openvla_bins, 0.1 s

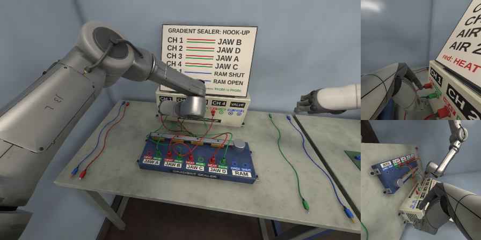R 428 -31 514, 10 16 98, -99 -10 11, 14, tips 15 29 134, 16 73 135, 7 47 80, -11 43 71. L -58 -49 754, -4 16 99, 98 22 1, 14, tips 15 -29 134, 16 -72 135, 7 -47 80, -10 -43 71. Base. Head 0 41. Camera 584, 0 -75 -66

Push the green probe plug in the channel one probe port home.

128 128 128 128 128 128 34 128 128 128 128 128 128 128 128 128 128 128 128 128 128 130 128 128 128 33 128 127 128 128 129 128 128 128 128 128 128 128 128 128 128 128 128
